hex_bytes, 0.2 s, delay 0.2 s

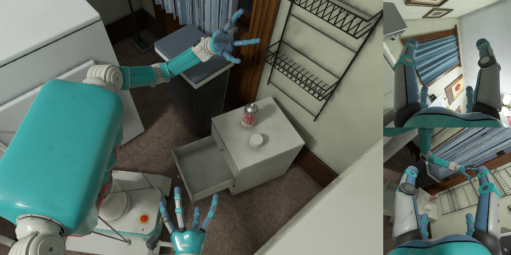R -41 667 192, 0 7 100, 96 -29 2, 126, tips 0 -73 123, 72 0 123, 0 72 123, -72 0 123. L 118 536 655, 50 -68 -53, 8 -58 81, 126, tips 0 73 123, 73 0 123, 0 -73 123, -73 0 123. Camera 1369, -4 85 53, 100 5 0

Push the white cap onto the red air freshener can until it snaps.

800800800800800800000800800800800800800800800800800800800AC873D8BC7149DA4E5000800800800800800800800800800800800800
